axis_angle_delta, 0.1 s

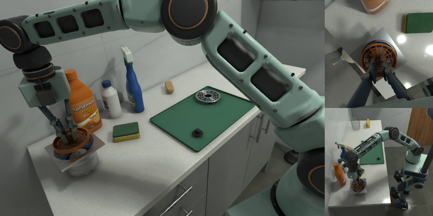R 434 463 127, -1 0 -100, 1 -100 0, 12. Base. Camera -78 347 474, 79 -28 -55, -38 -92 -9

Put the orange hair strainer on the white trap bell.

position: -0.1 0.0 -0.6; gripper: 0.0
base: 0.0 0.0 0.0
